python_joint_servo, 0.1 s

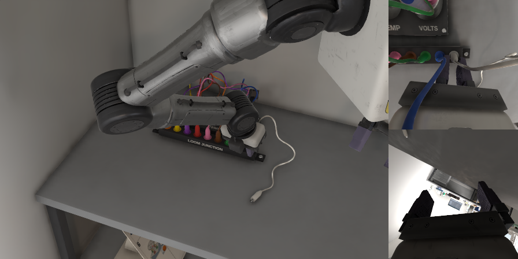R joints -31 5 -15 124 41 -103 33, 126 -67 983, -36 61 -71, -31 -79 -52, 94. L joints 32 44 -91 104 21 -46 34, 328 151 887, 25 -28 -93, -75 -66 0, 18. Torso joints 680. Base. Camera -582 568 1827, 71 -22 -66, -29 -96 0
right.servo_j([-0.545, 0.083, -0.253, 2.162, 0.710, -1.794, 0.569])
right.gripper.move(0.094)
left.servo_j([0.557, 0.760, -1.595, 1.823, 0.371, -0.795, 0.589])
left.gripper.move(0.018)
torso.move(0.680)
base.move(0.000, 0.000, 0.000)

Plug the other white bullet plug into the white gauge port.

right.servo_j([-0.544, 0.082, -0.254, 2.162, 0.710, -1.794, 0.569])
left.servo_j([0.575, 0.792, -1.600, 1.885, 0.399, -0.838, 0.578])
